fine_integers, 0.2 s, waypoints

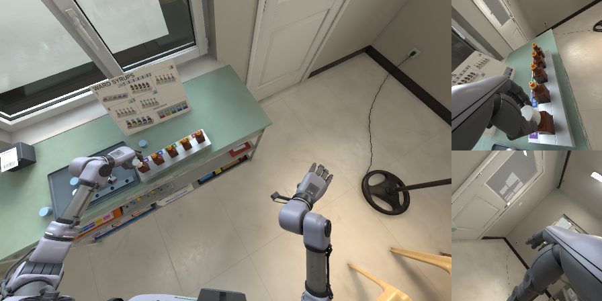R 390 -303 244, 37 -38 -85, 75 -42 52, 96, tips 15 -12 123, 26 105 124, 5 106 125, -16 106 122, -40 102 103. L 412 451 137, -1 1 -100, -89 46 1, 26, tips 16 -26 124, 22 -67 125, 5 -67 125, -12 -43 56, -28 -40 51. Base. Camera 216 6 916, 36 4 -93, 10 -99 0
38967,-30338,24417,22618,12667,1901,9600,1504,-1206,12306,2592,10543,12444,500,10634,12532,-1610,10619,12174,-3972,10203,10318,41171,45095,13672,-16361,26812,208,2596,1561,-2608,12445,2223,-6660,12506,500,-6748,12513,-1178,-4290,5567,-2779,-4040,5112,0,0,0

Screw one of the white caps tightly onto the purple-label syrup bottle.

38972,-30383,24387,22721,12710,1824,9600,1499,-1201,12307,2592,10539,12445,500,10631,12533,-1610,10615,12175,-3972,10200,10320,41207,45052,13596,-4288,31104,67,1171,1639,-4244,12037,2132,-5969,12345,500,-5937,12267,-1170,-4298,5568,-2737,-3958,5106,-19,-29,1
